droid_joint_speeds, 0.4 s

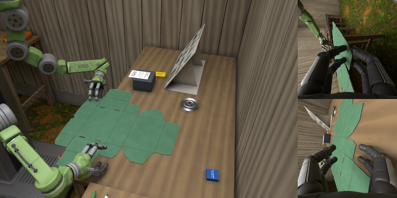R joints 28 33 33 13 101 -114 95, 645 -240 832, 30 86 -42, 17 -48 -86, 56, tips 18 -36 147, 18 36 147, -18 36 147, -18 -36 147. L joints 32 -14 49 50 124 -144 -47, 439 166 781, 13 -93 -33, -4 33 -94, 2, tips 18 8 147, 18 -10 147, -18 -9 148, -18 9 147. Torso joints 623. Base. Camera 973 -842 1640, -17 77 -61, 98 21 0

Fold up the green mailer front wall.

[0.00, 0.00, 0.00, 0.00, 0.00, 0.00, 0.00, 0.56, 0.000, 0.000, 0.000, 0.000, 0.000, 0.000, 0.000, 0.000, 0.000, 0.000, 0.000, 0.000, 0.00, 0.00, 0.00, 0.00, 0.00, 0.00, 0.00, 1.00, 0.000, -0.059, -0.040, 0.000, 0.090, -0.064, 0.000, 0.087, -0.065, 0.000, -0.081, -0.064, 0.000, 0.000, 0.000, 0.000]
